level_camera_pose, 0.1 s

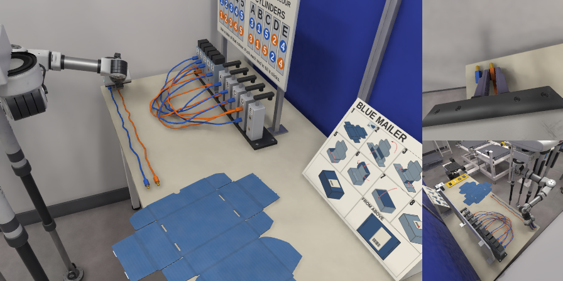R -424 830 1417, -29 70 65, 92 1 39, 14. Base. Camera 847, 0 63 78, 100 0 0
R394708604471570565592501539014 B500500500

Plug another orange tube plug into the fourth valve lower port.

R394705604473570566593501537000
